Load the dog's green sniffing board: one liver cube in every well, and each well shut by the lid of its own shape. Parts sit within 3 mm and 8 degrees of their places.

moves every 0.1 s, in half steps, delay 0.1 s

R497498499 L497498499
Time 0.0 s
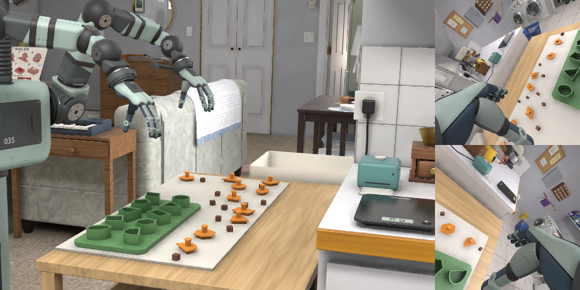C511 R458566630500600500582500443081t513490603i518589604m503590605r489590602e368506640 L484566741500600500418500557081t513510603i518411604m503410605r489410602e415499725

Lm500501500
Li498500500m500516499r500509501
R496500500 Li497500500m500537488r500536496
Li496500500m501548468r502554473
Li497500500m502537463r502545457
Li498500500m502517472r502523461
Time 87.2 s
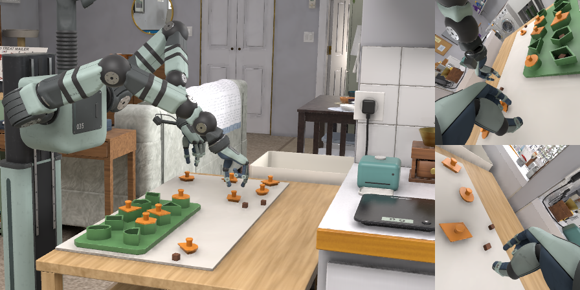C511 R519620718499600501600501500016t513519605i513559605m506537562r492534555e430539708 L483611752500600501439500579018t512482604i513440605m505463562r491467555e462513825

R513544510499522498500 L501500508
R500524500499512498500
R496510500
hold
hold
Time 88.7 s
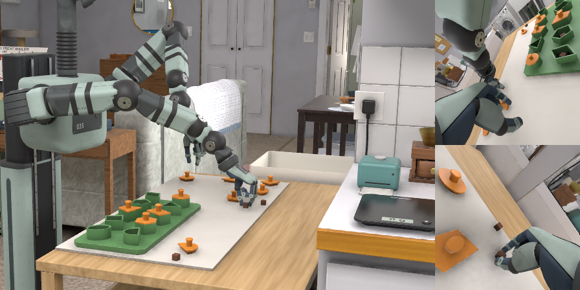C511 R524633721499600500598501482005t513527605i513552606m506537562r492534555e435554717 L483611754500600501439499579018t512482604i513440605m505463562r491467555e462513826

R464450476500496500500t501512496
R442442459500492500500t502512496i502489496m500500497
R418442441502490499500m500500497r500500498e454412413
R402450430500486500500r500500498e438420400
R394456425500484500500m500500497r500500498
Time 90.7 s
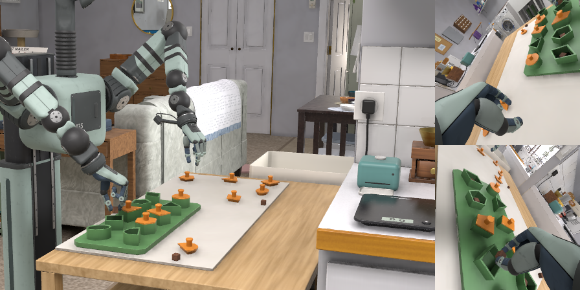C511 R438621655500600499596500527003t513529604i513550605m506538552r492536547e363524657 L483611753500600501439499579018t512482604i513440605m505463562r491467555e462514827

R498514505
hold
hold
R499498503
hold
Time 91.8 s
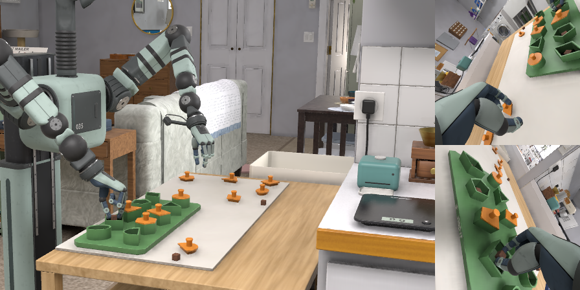C511 R438625655503599490598499520006t513527605i513552606m506538552r492536547e364525657 L491612750499600500448499585018t512482604i513440605m505463562r491467555e465517827

L543510484500530500500
R499492503t500495500i500505500m500500501 L543510484500530500500
R502482504t500492500i500508500m500500502r500499504 L541512485499528498500
R511466506t500493500i500507500m500498506 L540514488499528498500
R526452511500502500500m500499507r500499504 L540516488500530500500
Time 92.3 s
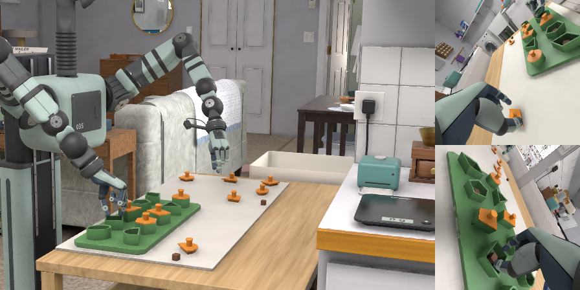C511 R438623655503599489598499520015t513521605i513558606m506538554r492535548e363523657 L503616745500600501473499596018t512482604i513440605m505463562r491467555e471523824

R559448517502514499500m499499506r500499505 L540520486500530500500
R589452522506526500500m499500505 L540522486500528500500
R608464525510542503500r500499504 L538528487500528500500
R610476526512552502500m500500502r500500502 L530534490498528501500
R593488527511546500500 L520538496498522501500
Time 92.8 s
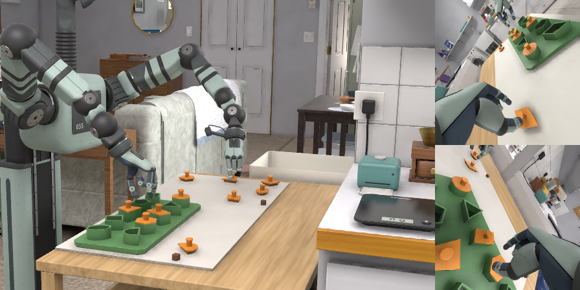C511 R459611660501600494600499496018t513518605i513561606m505536562r492534555e377516665 L513622741499600501500499600018t512482604i513440605m505463562r491467555e477532815

R569492521508536499500 L511538500499516498500
R535496512504520498500 L502522499499508498500
R509498507502506499500 L498508501
hold
hold
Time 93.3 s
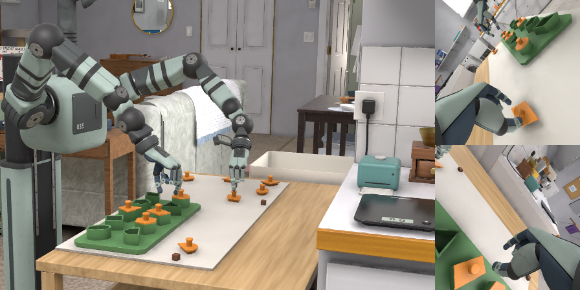C511 R471610664500600500597500475018t513518605i513561606m505536562r492534555e391516672 L516628740499600501510500599018t512482604i513440605m505463562r491467555e480539810

L500500504500500500500
hold
R498500501
L497500503
hold
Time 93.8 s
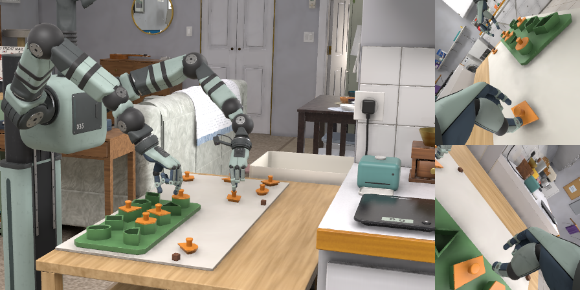C511 R471610663500600500597500475018t513518605i513561606m505536562r492534555e391516672 L516628740499600501510499599018t512482604i513440605m505463562r491467555e480539810

hold
hold
R499500503 L499512503t500497500i500503500
L499522503t500495500i500504500
L497526503i500504500
L497520503t500496500i500504500
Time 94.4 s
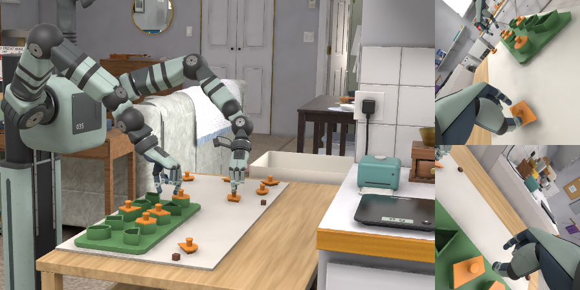C511 R471610663500600500597500475018t513518605i513561606m505536562r492534555e391516672 L516630740499600501510499599015t513480604i513441605m505463562r491467555e481541810

L499512503t500496500i500504500
Li500504500
Lt500497500i500504500
Lt500496500i500504500
Lt500496500i500505500
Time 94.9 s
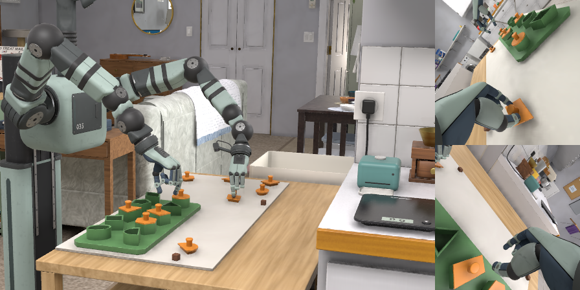C511 R471610663500600500597500475018t513518605i513561606m505536562r492534555e391516672 L516633740499600501510499599007t513474604i513447605m505463562r491467555e481542809

L497498503t500496500i501505500
L493484503t500498499i500503499
L485468500t500494498i501506498m500500499r500499499
L461452488500498500500t501489496i502510496m500500497r500500497
L432446476500496500500i502510496e483460496
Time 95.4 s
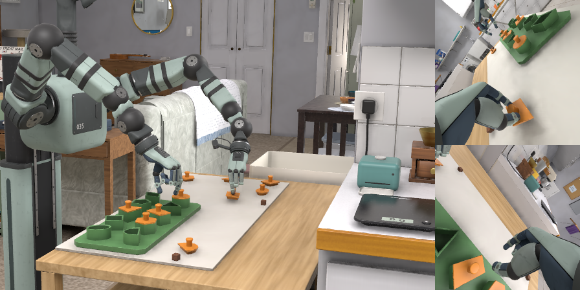C511 R471610663500600500597500475018t513518605i513561606m505536562r492534555e391516672 L514630739499600501510500599004t513473604i513450605m505463562r491466555e480539810

L406448465500494500500t501488496i501511496m500500497r500500498e479456491
L389458461498492501500t501489497m500500497r500500498
L380470456498490501500r500500498
L378478455498490501500m500500497r500500498
L378488455498490501500
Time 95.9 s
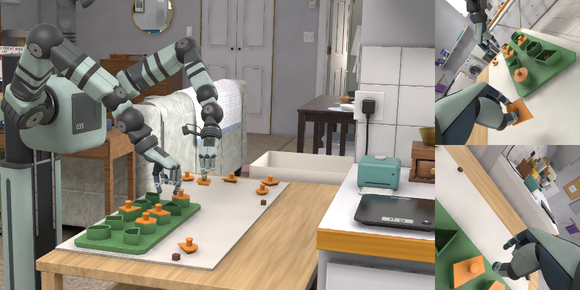C511 R471610663500600500597500475018t513518605i513561606m505536562r492534555e391516672 L490618729499600500504500600002t513472604i513450605m505463558r491466551e474526810

L380496454498492501500m500500498r500499498
L390506458498492501500m500500498r500499498
L406516465498490501500
L434526477498492501500m500500498r500499498
L466530490498496501500
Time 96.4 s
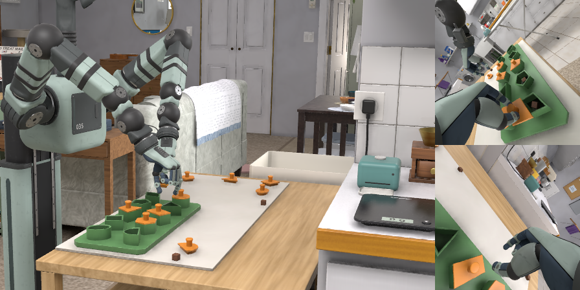C511 R471610663500600500597500475018t513518605i513561606m505536562r492534555e391516672 L460617717499600498495502600002t513471604i513450605m505463555r491465549e467520796

L487522499
hold
L500500504499498498500
hold
L499500503500500500500
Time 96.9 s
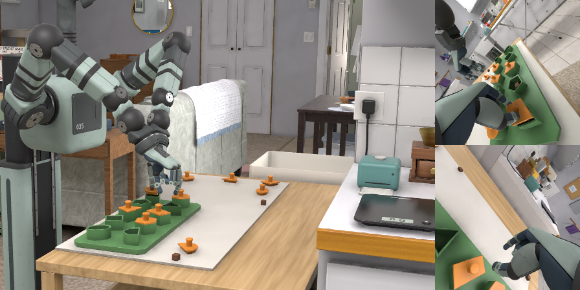C511 R471610663500600499597500475018t513518605i513561606m505536562r492534555e391516672 L456621715500600497492503600002t513471604i513450605m505463553r491465547e466522791

hold
hold
L502500504
L502502506499502498500
hold
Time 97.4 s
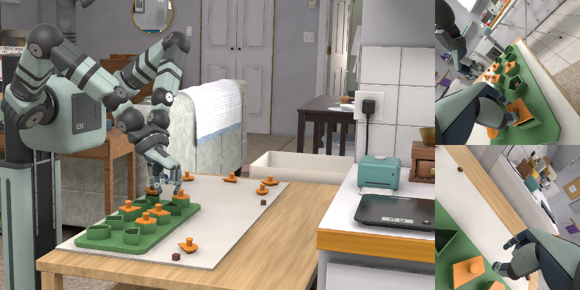C511 R471610663500600500597500475018t513518605i513561606m505536562r492534555e391516672 L456621715500600498492502600002t513471604i513450605m505463553r491465547e466522791

L500504504
L500506504
L499510503
L499512503
L501512502
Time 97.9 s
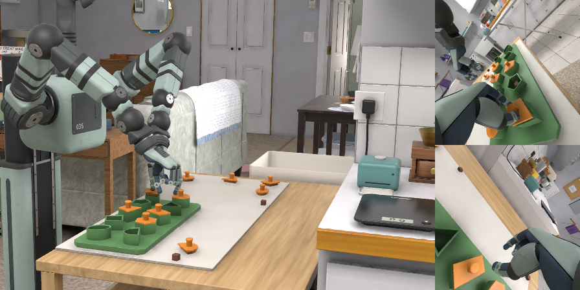C511 R471610663500600500597500475018t513518605i513561606m505536562r492534555e391516672 L456623716500600497493503600002t513471604i513450605m505463553r491465547e467523791

hold
hold
hold
Lt501495498i501506498
L498500505t501500500i500501500
Lt500501500i500499500
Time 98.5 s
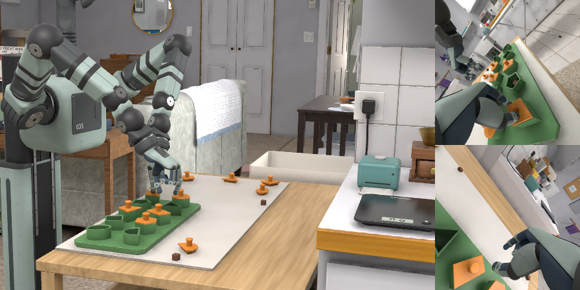C511 R471610663500600500597500475018t513518605i513561606m505536562r492534555e391516672 L456624715500600497493503600003t513472604i513450605m505463553r491465547e468524790

L499502503
L499502503t500501500i500499500
L499500503i500499500
L499492503t500505500i500495500
L500482504t500508500i500492500m500501504r500501504
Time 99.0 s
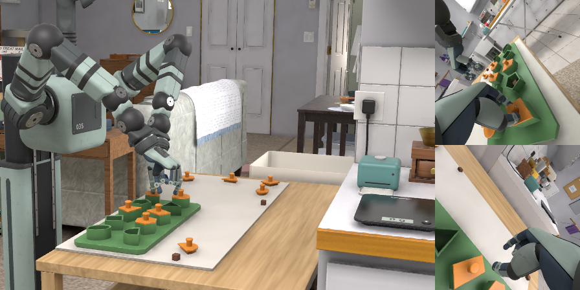C511 R471610663500600500597500475018t513518605i513561606m505536562r492534555e391516672 L456624716500600497493503600006t513474604i513448605m505463553r491465547e468524790

L499464507r500502505
L500448515m500501506r500502505
L509446548m500500505r500500505e494474554
L518454588m500500505r500500503e504478589
L528468616m500499503e506488610
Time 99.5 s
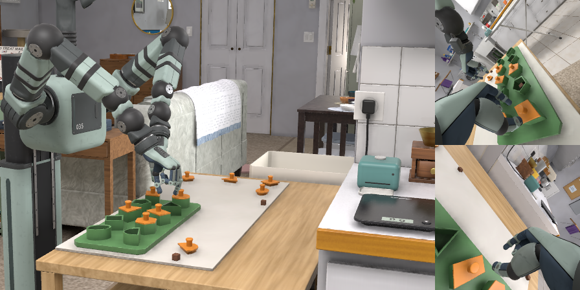C511 R471610663500600500597500475018t513518605i513561606m505536562r492534555e391516672 L457615719500600497493503600017t513481604i513440605m505464559r491467553e465517798

L530482626503500501500r500500501e502500616
L529494629
L529500629
L530506631
L531508628
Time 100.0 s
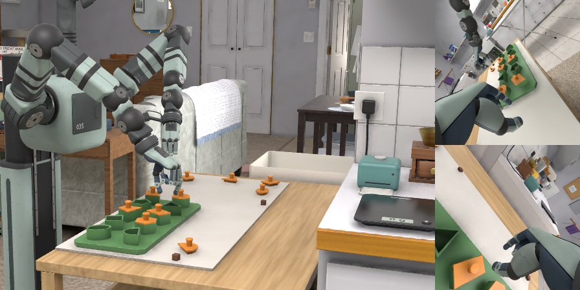C511 R471610663500600500597500475018t513518605i513561606m505536562r492534555e391516672 L464610751500600498493502600017t513482604i513440605m505463562r491466555e463518835

L529512620504500498500
L527514614e457558595
L521514593504500500500e478628595
L513512570e496666575
L513510557e498636538
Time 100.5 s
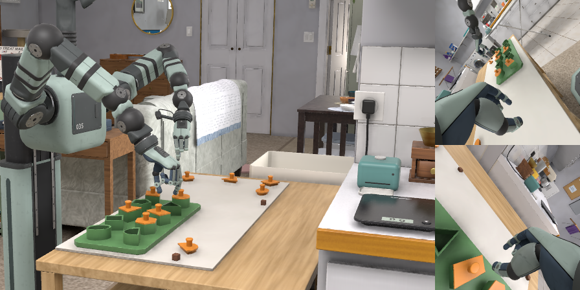C511 R471610663500600500597500475018t513518605i513561606m505536562r492534555e391516672 L470613780500600499495501600017t513482604i513440605m505463562r491466555e452541870

L513504549
L506508547
L506508545
L507508545e489522505
L510522552e481520508
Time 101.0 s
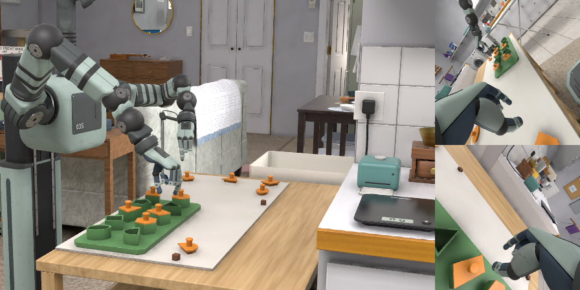C511 R471610663500600500597500475018t513518605i513561606m505536562r492534555e391516671 L473615790500600500494500600017t513482604i513440605m505463562r491466555e449575876

L515542567e468530511
L513552564e468520511
L507550538e482496509
L502534514e502482504
L500516504
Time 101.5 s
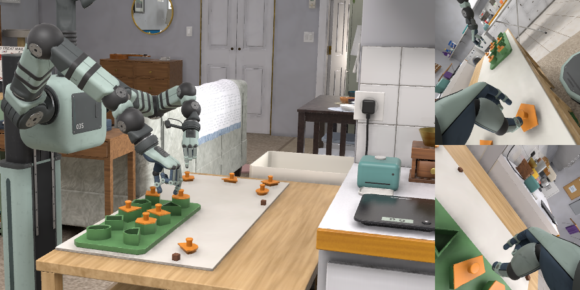C511 R471610663500600499597500475018t513518605i513561606m505536562r492534555e391516672 L476625803500600500494500600017t513482604i513440605m505463562r491466555e439585879

hold
hold
hold
hold
R503498503500502500500 L497512503501500502500t500498500i500502500
R508500503500504500500 L497524503t500495500i500505500e513476501
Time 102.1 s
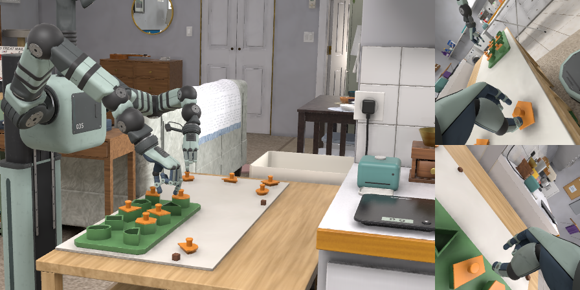C511 R471610663500600500597500475018t513518605i513561606m505536562r492534555e391516671 L476627803500600501494499600017t513482604i513440605m505463562r491466555e439585879

R509500505500506500500 L499526503500500500500e512474502
R509500505500508500500 L499522503t500496500i500505500e512476502
R510498504500508500500 L497514503t500496500i500505500
R510500504500508500500 Lt500496500i500505500
R509500505500508500500 Lt500496500i500506500
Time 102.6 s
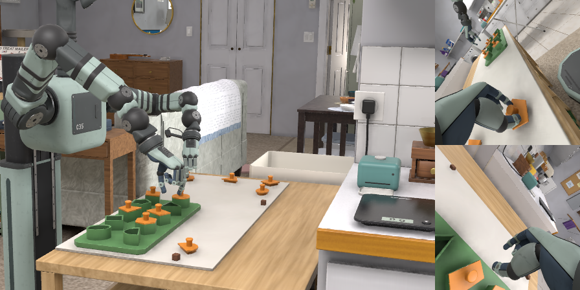C511 R474610663500600500595500469018t513518605i513561606m505536562r492534555e394517673 L476633803499600501494498600008t513476604i513447606m505463562r491466555e438583880

R509500505499508498500 Lt500496500i501506500
R510498504497508499500 Lt499500500
R510498503498510501500 L500498504t500496499i501505498
R509500505500508500500 L498484501t501492497i501508496m500500498r500500498
R509500505500508500500 L496466491t501487496i501510496m500500497
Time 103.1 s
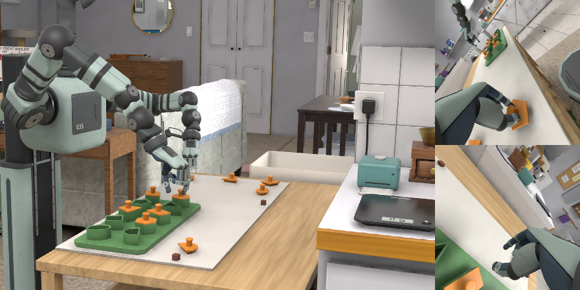C511 R477610664500600499592500461018t513518605i513561606m505536562r492534555e398517676 L476632803499600501494499600005t513474605i514451606m505463562r491466555e438583880

R508500503500508500500 L493452462500498500500r500500497
R508500503500508500500 L492446434500496500500m500500497
R510500503500508500500 L490448411499492498500i502511496r500500498
R510500504500508500500 L486454398499488498500t502490497m500500497r500500498
R509500505500508500500 L481460389498488501500
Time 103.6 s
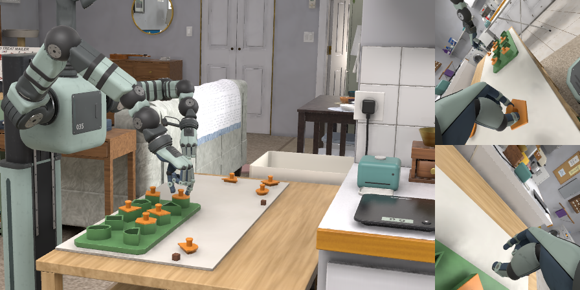C511 R480610664500600500589500455018t513518605i513561606m505536562r492534555e401517678 L475619786500600502489498599003t512473604i513451605m505463558r491466552e450567876

R509500505500508500500 L477468386498488501500m500500497r500500498
R509500505500508500500 L474474383496488500500
R509500505500508500500 L473478381496488500500t501489497m500500498r500499498e562410350
R509498505498508501500 L471480382496488500500m500500498r500499498e547428340
R509498505499508498500 L467484382496490500500e530442336
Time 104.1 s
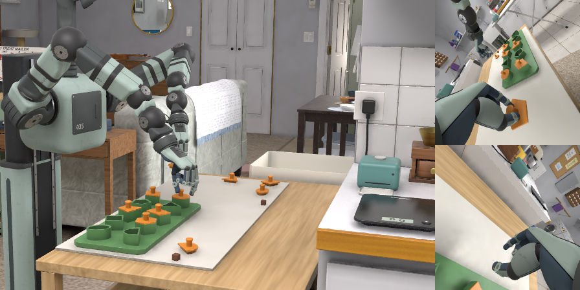C511 R483610664499600500586501448018t513518605i513561606m505536562r492534555e404518680 L470612755500600501478499598003t513473604i514451605m505463555r491466549e468533847

R509498505499508498500 L464488381497488499500e514454334
R508500503500508500500 L462490381497488499500m500499499r500499499
R509500505500508500500 L461496384498488501500t501491497i501509497
R509500505500508500500 L460502387496488502500t501490497i501510497
R509498505498510501500 L457508390496488500500t501493498i501507498
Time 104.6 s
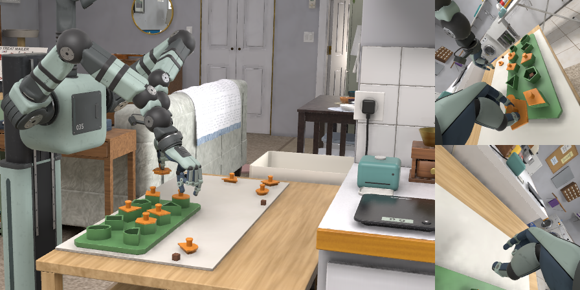C511 R485610665500600500581500442018t513518605i513561606m505536562r492534555e407519683 L460609723500600500468500595004t513473604i513451605m506462553r491464547e470521807

R509498505498508501500 L456518393497488499500t501492498i501508497e466522363
R509498505500508500500 L458532403497488499500t501491497i501509496e466538374
R510500504500508500500 L464544422497488499500t501490497i502511496
R510502504500506500500 L477546453497490499500t501489496
R509500507500504500500 L491542482498492501500t501489497
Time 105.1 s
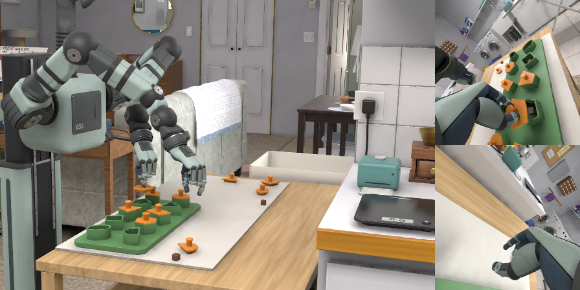C511 R488610665499600500577500436018t513518605i513561606m505536562r492534555e411520686 L450617696501600498458502591004t513473604i513451605m506462553r491464547e460525775

L497524499t501491497i501509497
L499508503t501495499i501506498
Lt501496499i501505499m500501501r500500501
Lm500501502r500500502
hold
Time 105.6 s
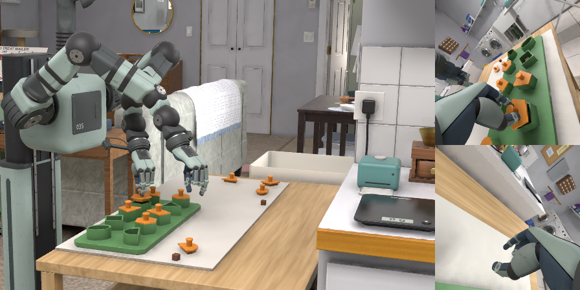C511 R489610665499600500576500435018t513518605i513561606m505536562r492534555e412521686 L450621695500600497455503589004t513473604i514450606m506462553r491464548e459529770

L500502504500502500500m500500502
L498504505500504500500
L498508505500504500500
L499510503
L499510503
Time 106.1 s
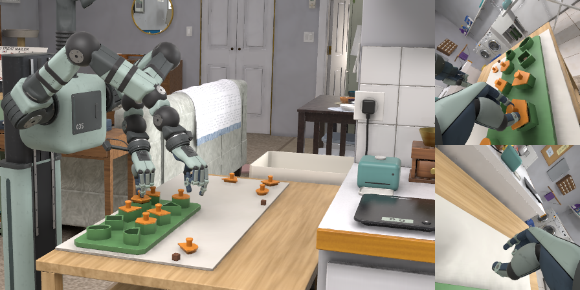C511 R489610665499600500576500435018t513518605i513561606m505536562r492534555e412521686 L449623695500600497458502591004t513473604i514450606m506463556r491464549e460530770

L499510503
hold
hold
L498500505
hold
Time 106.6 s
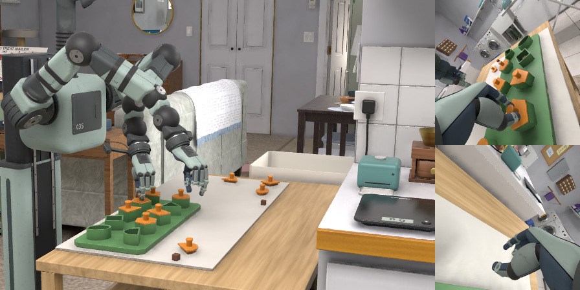C511 R489610665499600500576500435018t513518605i513561606m505536562r492534555e412521686 L450624695500600498458502591004t513473604i514450606m506463556r491464549e460531770

Lt500497499i500504498r500501501
Lt500499500i500501500r500501500
Lt500501500i500499500r500499500
Lr500499499
L499502503t500501500i500499500
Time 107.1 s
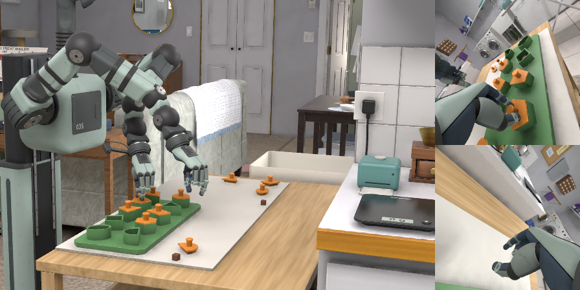C511 R489610665499600500576500435018t513518605i513561606m505536562r492534555e412521686 L449624695500600497458502591006t513474604i513449606m506463556r491464549e460531770

Lt500501500i500499500
L499500503t500503500i500497500
L497492503t500507500i499492500m500500502r500501502
L498482505t500509500i499491500m500499503r500501504
L498464505t500505500r500501504
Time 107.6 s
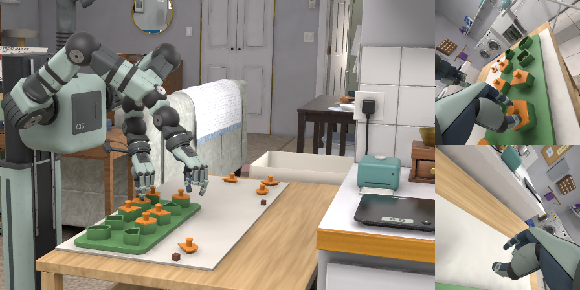C511 R489610665499600500576500435018t513518605i513561606m505536562r492534555e412521686 L449623695500600497458502591013t513479604i513444606m506463557r491465550e460530770

L505446511m500500502r500501504
L525442540500496500500t500499500m500500502r500501503
L551450572500490500500e528474569
L570464597500482500500m500500502e537482584
L581476608501478502500
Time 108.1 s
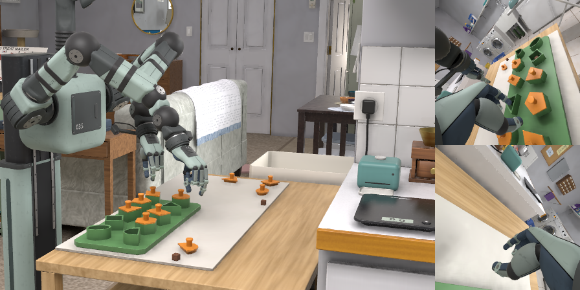C511 R489610665500600500576500435018t513518605i513561606m505536562r492534555e412521686 L457611705501600497453503588018t513482604i513439606m506462560r491466555e462522781

L582486611501476502500
L582492611503476501500m500501501
L582496611502476499500
L582496611502476499500e520518596
L583498613500476500500m500500501e516526597
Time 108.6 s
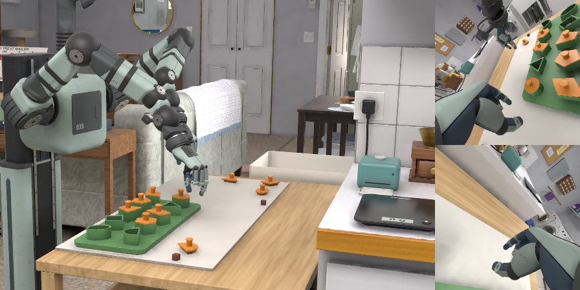C511 R489610665499600500576500435018t513518605i513561606m505536562r492534555e412521686 L479608734500600498435502576018t513482604i513439606m506463562r491466555e469519810

L583502613501478502500
L583504613503478501500
L582504611502476499500
L582502611502476499500
L585504612502476499500e492540564
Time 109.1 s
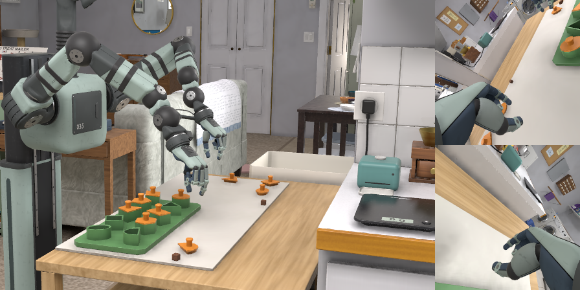C511 R489610665499600500576500435018t513518605i513561606m505536562r492534555e412521686 L501608764500600499420500560018t513482604i513439606m506463562r491466555e469527839

L585506612500476500500
L583508613500476500500
L583508613502476499500
L581506609502476499500
L578506606502476499500
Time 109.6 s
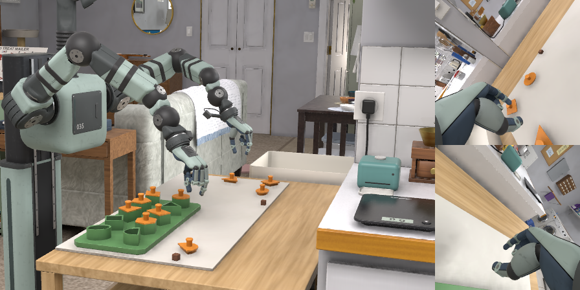C511 R489610665499600500576500435018t513518605i513561606m505536562r492534555e412521686 L524610793500600500409500541018t513482604i513439606m506463562r491466555e463538858

L571508599502476499500
L557508582502480499500
L542506561500486500500
L523502534
hold
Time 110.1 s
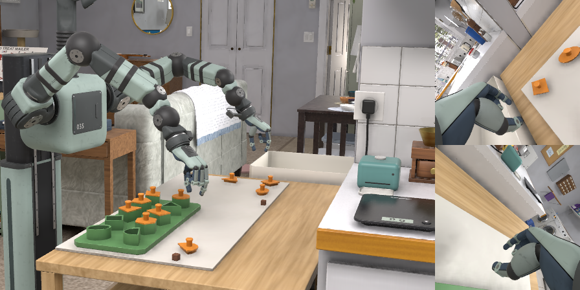C511 R489610665499600500576500435018t513518605i513561606m505536562r492534555e412521686 L540612814499600501403499525018t513482604i513439606m506463562r491466555e462542861

hold
hold
hold
B500499500
B501492500
B504480500
